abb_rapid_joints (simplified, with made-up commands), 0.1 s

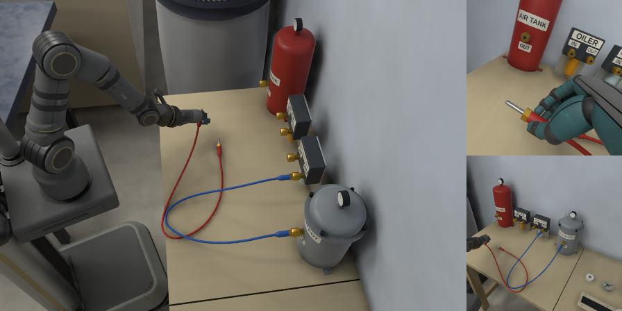R joints -32 20 -24 137 10 -29 38, 499 59 67, 37 31 -87, 85 -48 19, 10, tips 14 27 104, 17 50 105, 3 50 105. Torso joints 574. Base. Camera 194 -762 1130, 27 50 -82, 90 -43 3
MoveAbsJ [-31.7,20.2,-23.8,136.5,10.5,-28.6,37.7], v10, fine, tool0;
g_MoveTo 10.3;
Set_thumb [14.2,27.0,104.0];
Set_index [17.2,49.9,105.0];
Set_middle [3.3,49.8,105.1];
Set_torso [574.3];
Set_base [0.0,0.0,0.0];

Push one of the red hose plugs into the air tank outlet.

MoveAbsJ [-30.0,20.2,-22.6,134.2,10.5,-24.7,41.3], v100, fine, tool0;
g_MoveTo 0.0;
Set_thumb [14.7,36.2,101.1];
Set_index [17.0,44.6,103.5];
Set_middle [3.4,45.0,103.0];
Set_base [-0.1,0.0,0.0];
